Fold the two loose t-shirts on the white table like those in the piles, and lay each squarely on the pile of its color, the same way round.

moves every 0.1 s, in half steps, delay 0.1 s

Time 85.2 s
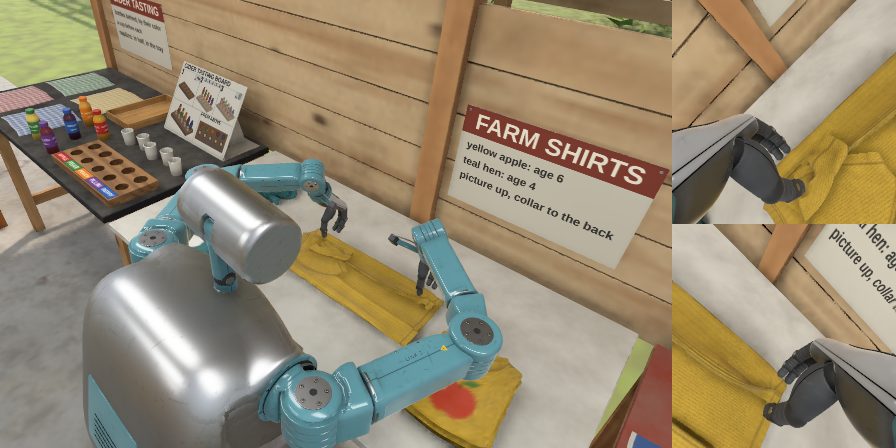C537 R565708465488598486566518573042t515519624i521575625m504575625e563662381 L503708520488598487434483427042t515482624i521425625m504424626e420664508

hold
hold
R502504500t501498500i500502500m500501500 L502506498t500502500i500498500m500498500
R502508498498500502500m500502500 L506510494498500502500
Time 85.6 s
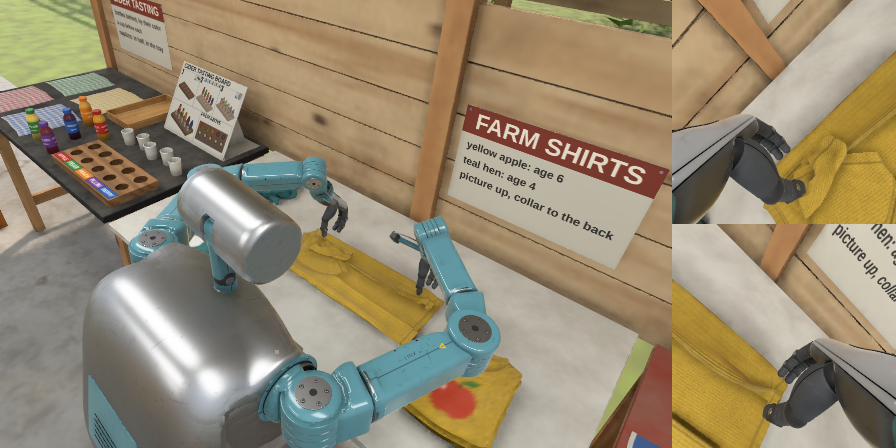C537 R565708465486598484566521572044t515518624i521576625m504577625e563661382 L503707521486598485434479428043t515483624i521424625m504424626e421664508

R502512496t500497500i500503500m500503500 L509512489t500503500i500497500m500497500
R502514498498500502500m500502500 L511514487498500502500
R502516498498500502500t500497500i500503500m500502500 L511516487498500502500t500503500i500497500m500497500
R502516496498500502500m500502500 L509518489496500502500
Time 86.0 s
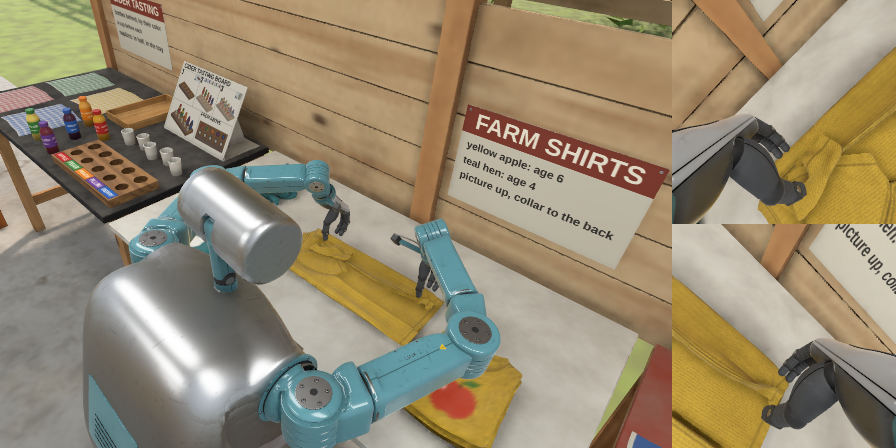C537 R565710464485597483566523572049t515515624i521579625m504579625e563662382 L505710519485597483435478428049t515485624i521421625m504421626e423665507

R502516496498500502500t500497500i500503500m500503500 L507518489496500502500t500503500i500497500m500497500
R502516498498500502500 L505516492498500502500
R500516498i500501500 L502516496
R498516498 L500518498
